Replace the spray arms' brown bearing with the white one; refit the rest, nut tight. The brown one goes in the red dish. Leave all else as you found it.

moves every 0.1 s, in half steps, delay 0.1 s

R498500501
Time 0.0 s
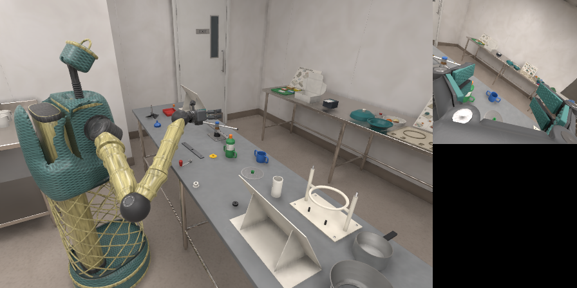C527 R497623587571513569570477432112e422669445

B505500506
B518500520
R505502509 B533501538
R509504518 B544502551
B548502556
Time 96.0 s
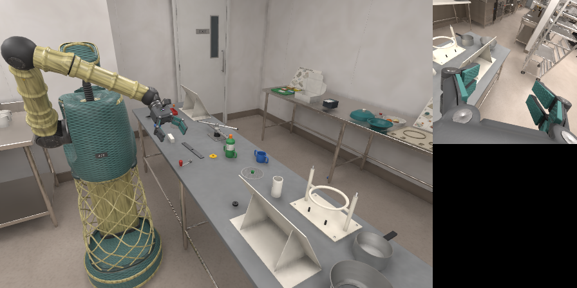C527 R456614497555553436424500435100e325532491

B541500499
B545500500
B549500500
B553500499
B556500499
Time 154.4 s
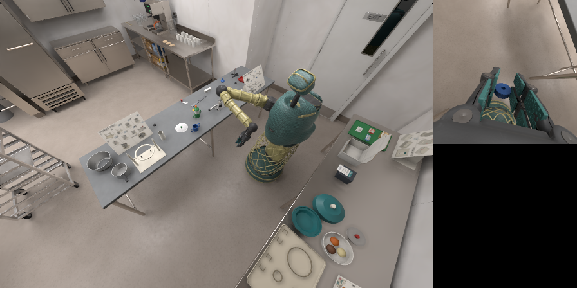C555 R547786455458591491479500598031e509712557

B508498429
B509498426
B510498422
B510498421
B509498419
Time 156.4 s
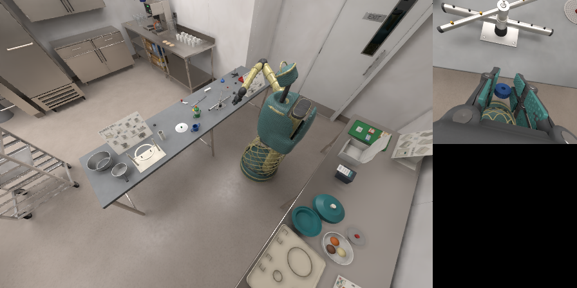C555 R552786607475591534581500559031e630712684

B503497458
B503497463
R498498498 B503497469
B502497475
R498500498 B501497482
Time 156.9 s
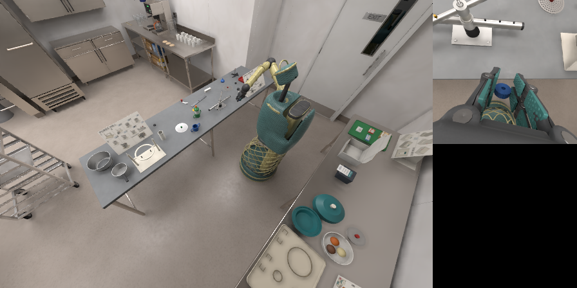C555 R564786622480591537588500547031e654712688

R498500496 B501497488
hold
hold
hold
hold
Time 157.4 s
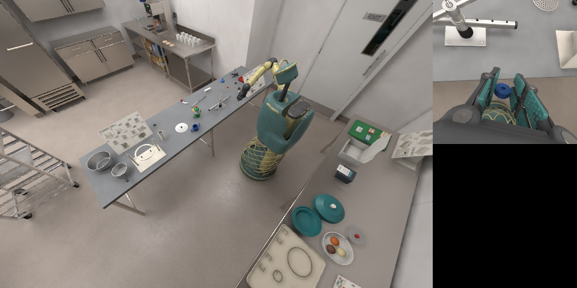C555 R566786625481591538589500545031e659712688

R490510520506496504500 B500500500
R480522544512492510500
R474530558518490516500
R472534562524486520500
R472536562526484522500
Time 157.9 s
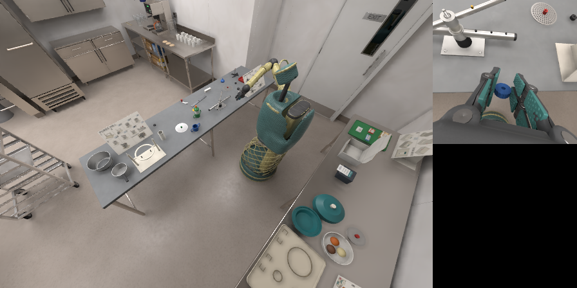C555 R562791634471584546586502550031e662715689

R472536558528486522500e520540512
R474536556530486520500
R474540554530486520500
R474548552530488520500
R478556548528488520500
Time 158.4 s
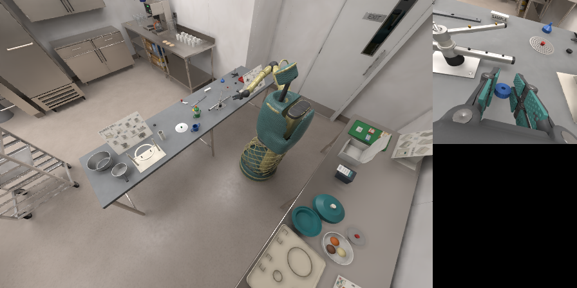C555 R554802650451563560578503562031e666724692

R484558536524490516500
R492556520518494512500
R496548508510496506500
R498538502504498502500
R500534498
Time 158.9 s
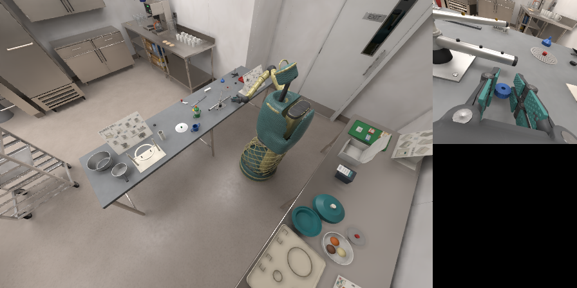C555 R551816657441547565574500567031e665737693

R500530498
R500518500
R500506500
hold
hold
R500498500500500500519
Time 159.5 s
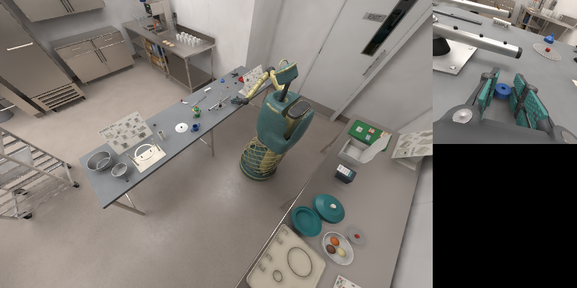C555 R551821657441547565574500567031e664741693

hold
hold
hold
R498498500
R498480500
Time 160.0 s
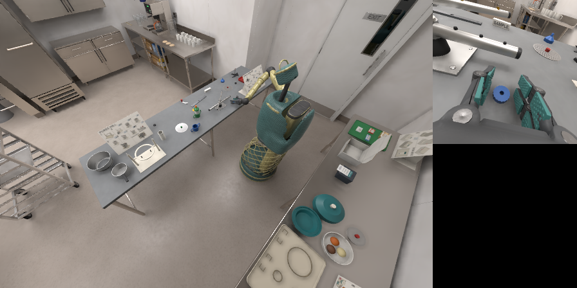C555 R551821657441547565574500567050e664741693

R500464498500498496500
R502470498502492482500
R500486498502484468500
R498492498502476456500
R500492498502472448500
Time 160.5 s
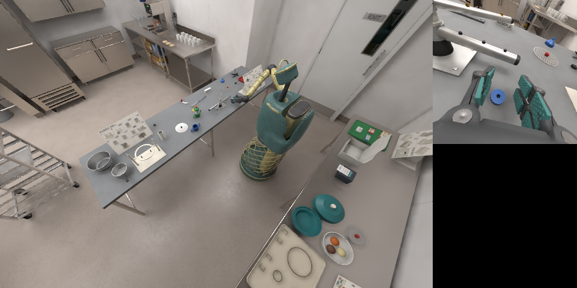C555 R551816657443553562569490572050e665732693

R502488498500466446500
R502490498498462446500
R500490498496460448500e492418476
R500492498494458450500e490426474
R500492498492456454500e490434474
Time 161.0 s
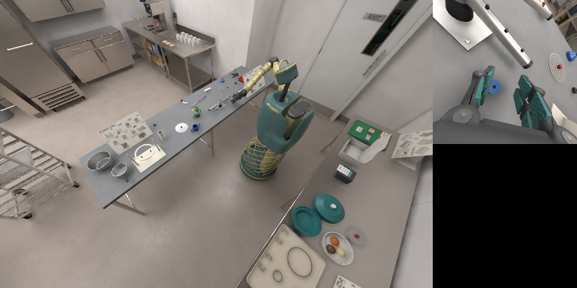C555 R551813657457578546530464588050e663708687

R500492498492454456500e488444476
R500490500490452458500e488456480
R500492500486450460500e488472486
R500492500484450462500e490492494
R498492500482448464500e490510502
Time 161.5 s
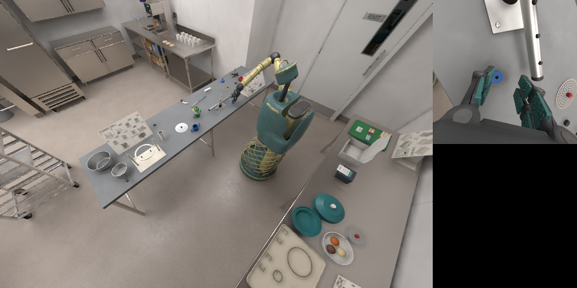C555 R552811656477594525475470592050e660695682

R496498502482450470500
R496504504480454474500
R498506502484462480500
R498506500488474488500
R500502500494488494500
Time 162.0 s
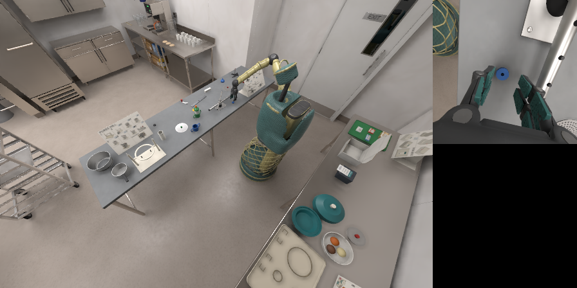C555 R551811657497600503433496574050e657700683

hold
R500500500
hold
R500502498500500500496
R502516496
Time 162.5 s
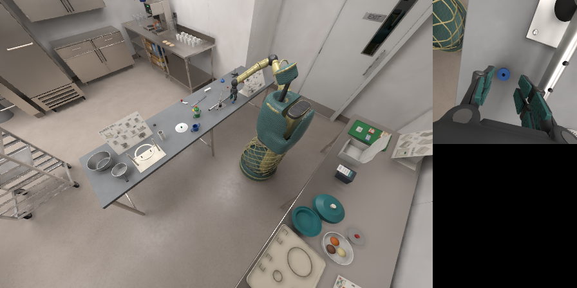C555 R551812657500600500429500571050e656702684

R502532494
R502544496
R500546498
R500538500
R500528500
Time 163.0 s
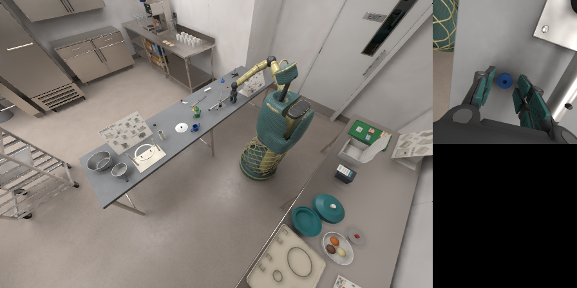C555 R551821656500600500429500571046e653706685

R500516500
hold
hold
R500498498500500500478
hold
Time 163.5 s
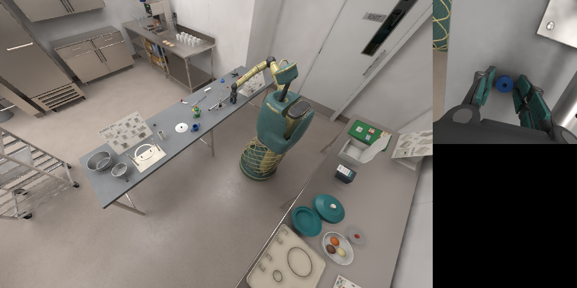C555 R551824656500600500429500571046e652708685

hold
hold
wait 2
R500476500500492500500
R498450500500482500500
R494428496502464500500
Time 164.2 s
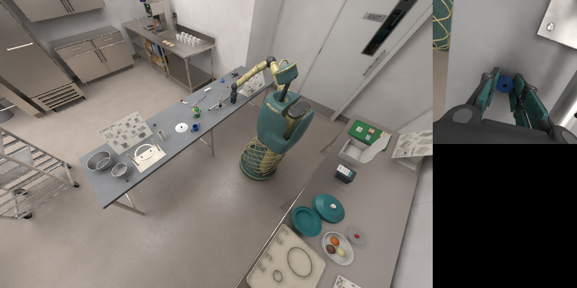C555 R551823656500600500427500569030e653707685

R488422494502448500500
R478426492500440498500
R472434490500438498500
R468442488500438500500
R464446488500436500500
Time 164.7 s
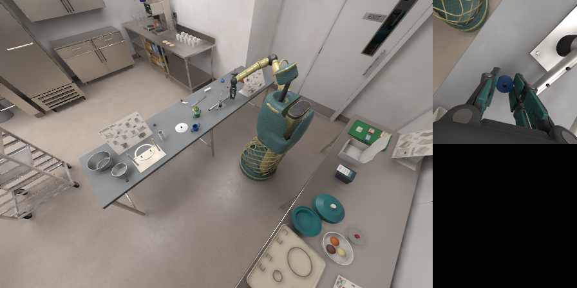C555 R547803655500600500404500529030e655701683

R460452486500436500500
R456460484500438500500
R454466484500438500500
R454468484500438500500
R450472482500436500500
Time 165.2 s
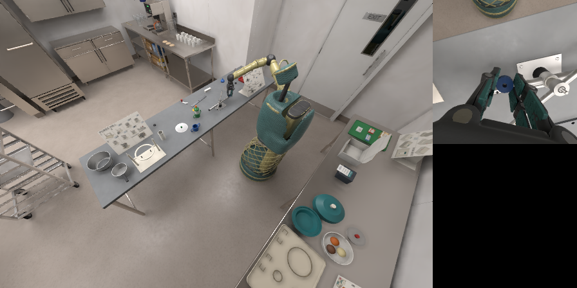C555 R536791651500600500405500469030e648701681

R446476480502436500500
R444480480502438500500
R442484480500438500500
R438488478500438502500
R436492478500438502500
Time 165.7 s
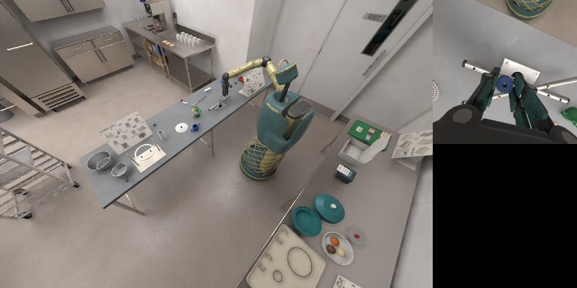C555 R521784645501600500439501421030e635704678

R432498476500440500500
R432506476500446500500
R446516480500458502500
R468520488502472502500
R486512494502486502500
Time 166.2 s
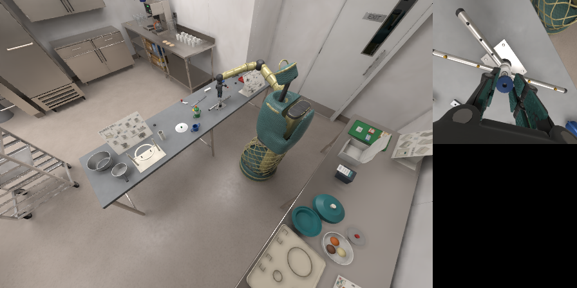C555 R504785639501600500486500401030e619710672

hold
hold
hold
R514506506
R524514508498500500500
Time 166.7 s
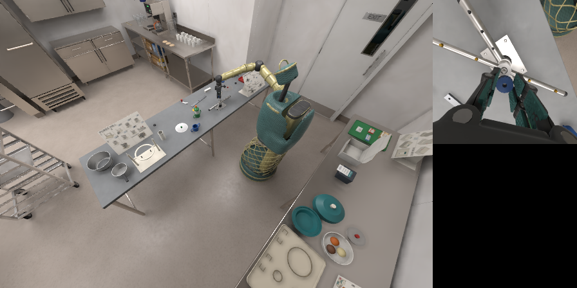C555 R502787639500600501493501400030e617711671

R520520506
R508522502
R500522500
R498520498
R500514500
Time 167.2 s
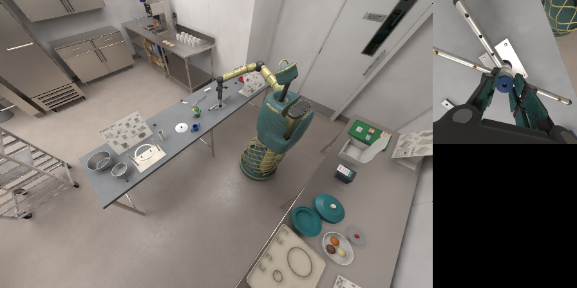C555 R506792640500600500493500400030e620714674

hold
hold
R500500500500512500500
R500500500500528500500
R500500500500558500500
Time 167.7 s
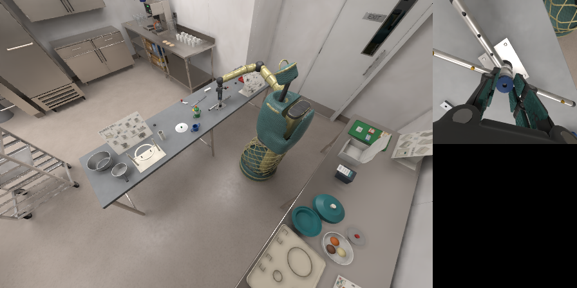C555 R506793640500600500489500401030e619714673

R500500500500588500500
R500500500500602500500
R502502502500606500500
R502502502500606500500
R502502502500606500500
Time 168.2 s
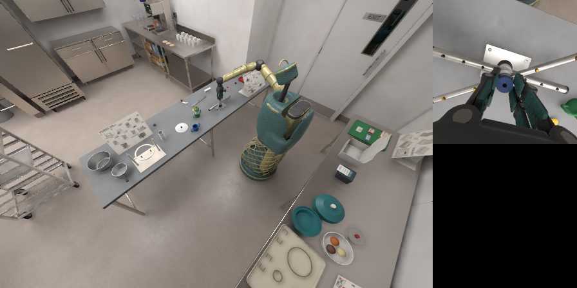C555 R506793640500600500422500437030e619709671

R502502502500604498500
R502502502500604498500
R502502502500606500500e494462480
R504502502500606500500
R504502502500606498500
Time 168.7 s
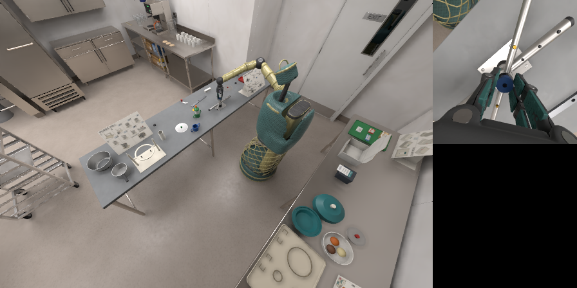C555 R505793640499600500405500530030e618701667

R504502502500610498500
R504502502500612498500
R504502502500612498500e488454466
R504502500500608496500
R506502500500610496500
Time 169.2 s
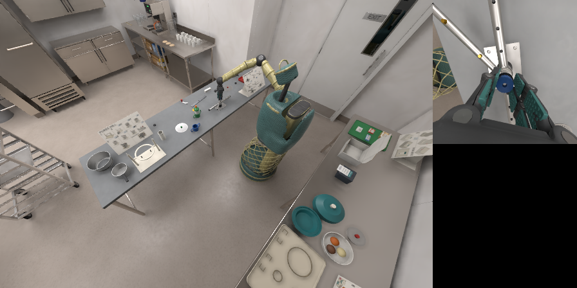C555 R505794640499600500476500597030e616690661

R506502500500610498500
R506502500500610498500
R506502500500610498500e480456450
R504502500500610498500
R504502500500610496500
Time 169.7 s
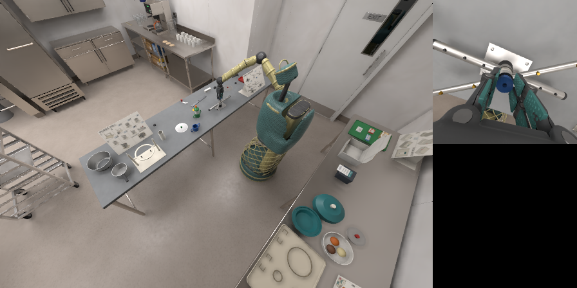C555 R505794640499600499571501570030e612679650

R504502500500610496500e474458440
R504502500500610498500
R504502500502612498500
R504502500502610496500
R504502500500610496500e468470426
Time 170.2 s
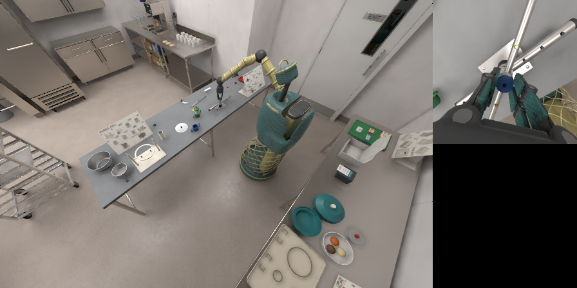C555 R505794640499600499596501474029e606669635

R504502500500586498500
R504502500502542498500
hold
hold
R500500500500500500500
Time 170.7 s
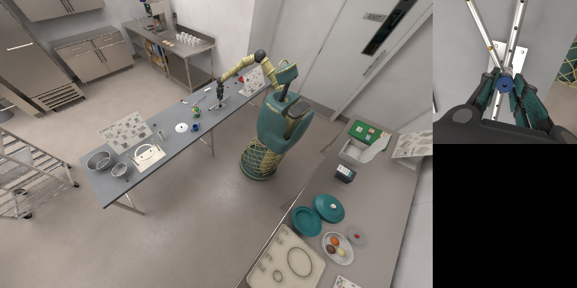C555 R506794640499600500565501424029e602664624

hold
hold
hold
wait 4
R500500500500500500510
R502502500500494498500e504504510
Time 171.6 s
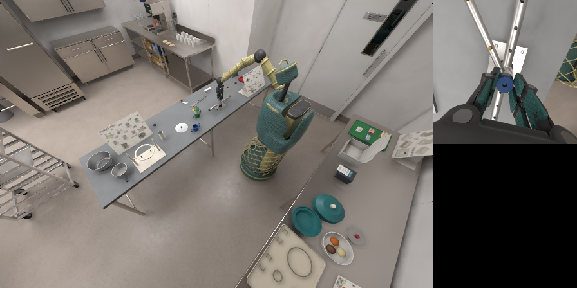C555 R506794640499600500565501424030e602664624

R502502500500482498500e510512530
R502502500500448498500e522524556
R500500500500414500500
R500500500500396500500e538548590
R500498498500392500500
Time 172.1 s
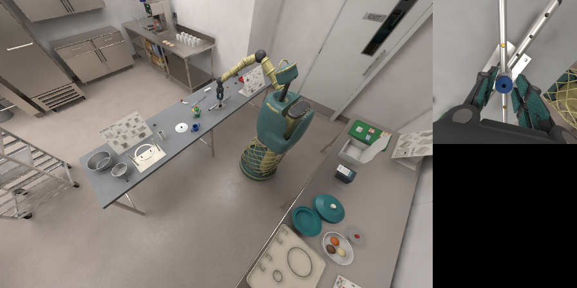C555 R506794640500600500593500462040e605669634

R500500500500390500500
R498500500500390500500
R500500498500390500500
R500500500498392500500
R500500500498398500500
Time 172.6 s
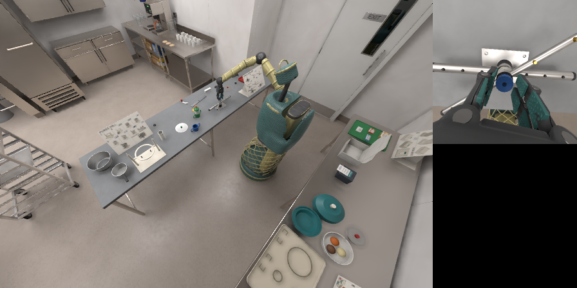C555 R506794640500600500579499561040e612682653

R500502500500404502500e510530528
R500502498500404502500e506518516
R500498498500398500500
R500500498500394500500
R500502500500394500500
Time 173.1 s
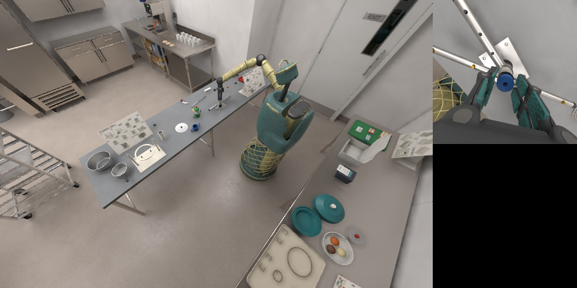C555 R506794640500600500496500600040e615691661

R500500500500396500500
R500498498500394500500e506532520
R500500498500394500500
R500500500500396500500
R500502500500396500500
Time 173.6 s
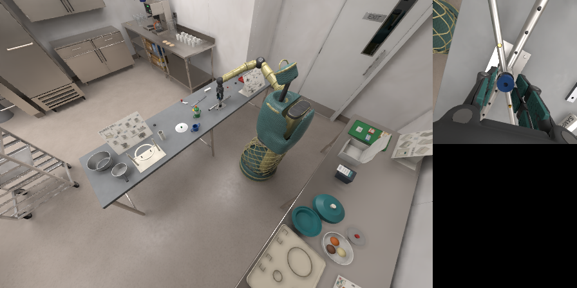C555 R506794640500600500414500551040e617701667

R498500500500396500500
R498500498500396500500
R500500498500396500500
R500500500500396500500
R500500500500396500500
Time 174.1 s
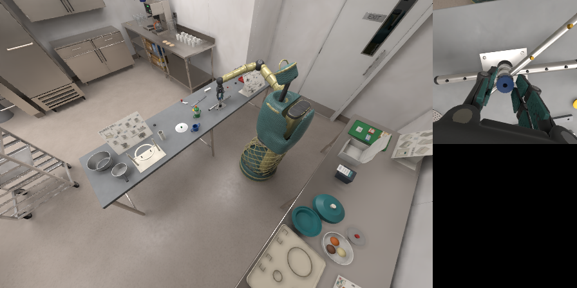C555 R506794640500600500410500456040e619710672

R500500498500400500500
R500500500500430500500
R500500500500466502483
R500500500500498500500
R500500498500522500500
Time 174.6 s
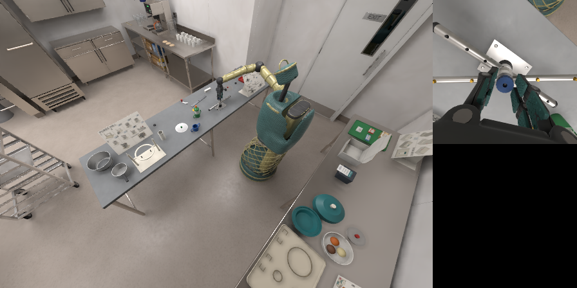C555 R506794640500600500453499412031e619715674

R500500500500556500500
R500500500500586500500
R500500500500602500500e496466486
R500500500500606500504
R502500500500606498500
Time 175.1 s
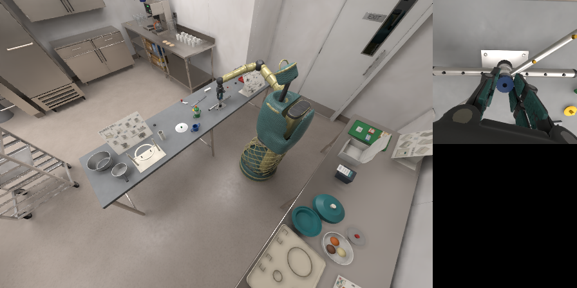C555 R506794640500600500408500461030e619710672

R502500500500604498500
R502500500500606498500
R502500500500606498500
R502500500500604498500
R502500500500604498500
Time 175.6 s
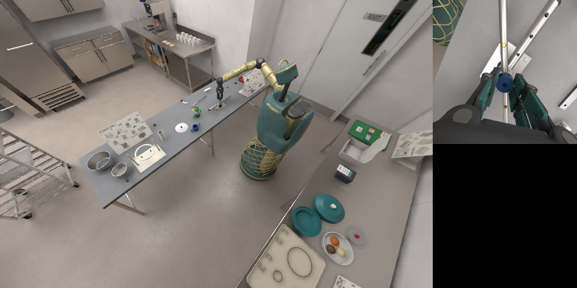C555 R505794640499600500417500556030e618702668

R502500500500606498500
R502500500500606498500
R502500500500608498500
R502500498500610498500e488456468
R502500498500610500500
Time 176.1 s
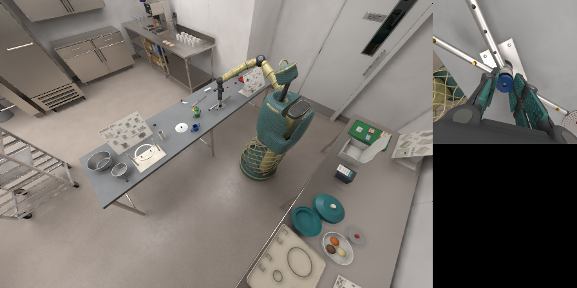C555 R505794640500600500503500600030e616693662

R502500498500610500500
R502500500500610498500
R502500500498610498500e482458456
R502500498500610500500
R502500498500610500500
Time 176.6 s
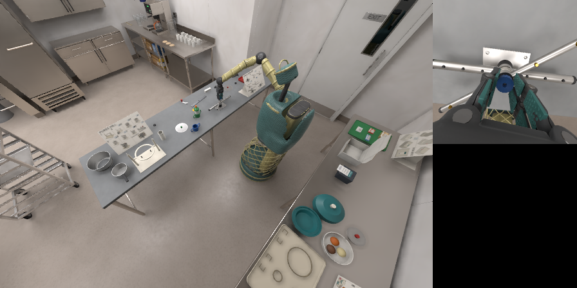C555 R505794640500600499588500548029e612682652

R502500500500608498500
R502502500500610498500
R502502500500610498500e472458434
R502502500500610498500
R502502500502610498500
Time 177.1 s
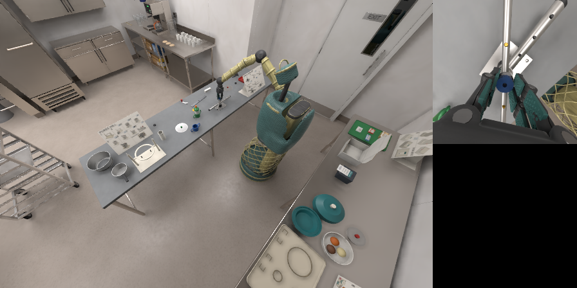C555 R505794640499600499586500449029e607671638

R502502500502610496500
R502502500500588496500
R502502500500546498500
hold
hold
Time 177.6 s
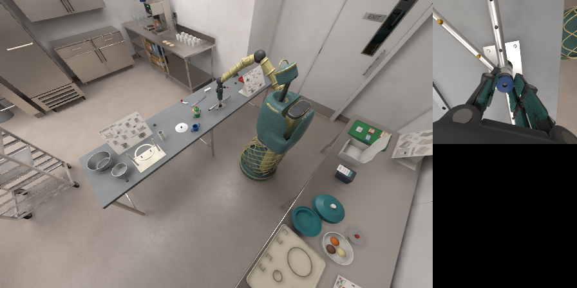C555 R505794640499600500530500405029e601664624

R500500500500500500500
hold
hold
hold
R500500500500500500500
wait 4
R502500500500494500511e504504512
R502502500500480498500e512512532
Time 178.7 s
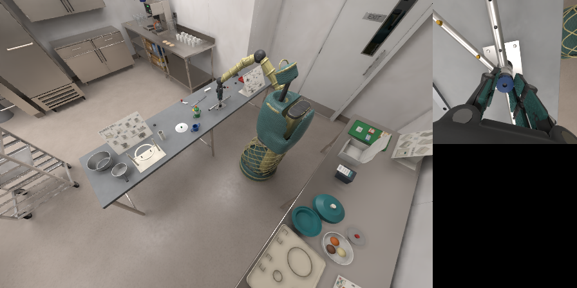C555 R505794640499600500530500405029e601664623

R502500500500446498500e522524556
R500500500500414500500
R500500500500398500500e538548590
R500500498500392500500
R500500502500390500500
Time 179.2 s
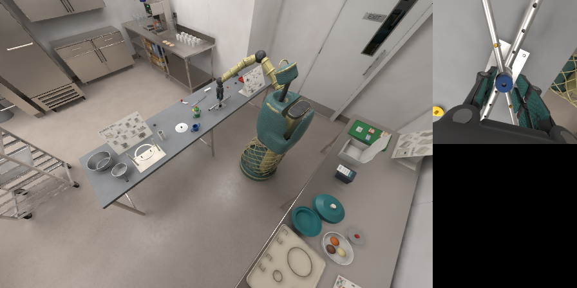C555 R506794640500600500584500445040e607672639

R500500500500390500500
R500500498500392500500
R500500498498392500500
R500500500498398500500
R500500500500404500500e508526524
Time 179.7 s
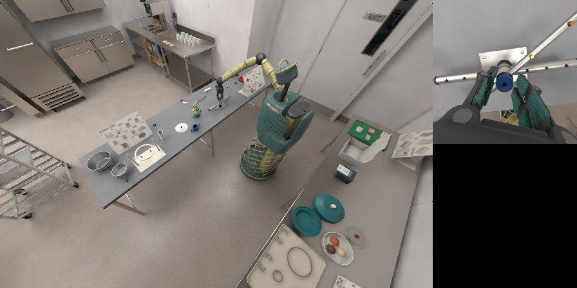C555 R506794640500600500590500544040e613684655

R500500498500404500500e506518516
R498498496500398502500
R500500500500392500500
R500502502500390500500
R500500500500392500500
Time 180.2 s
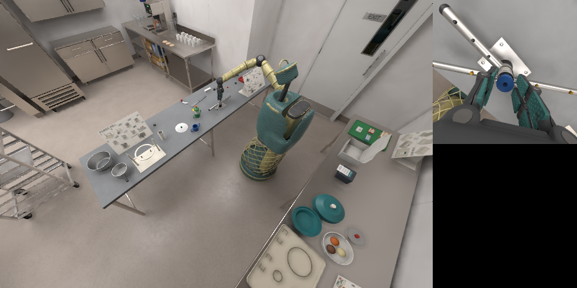C555 R506794640500600500515500599040e615693662

R500500496500396500500
R500500498500396500500
R500500500500396500500e504528516
R500500500500394500500
R500500498500396500500
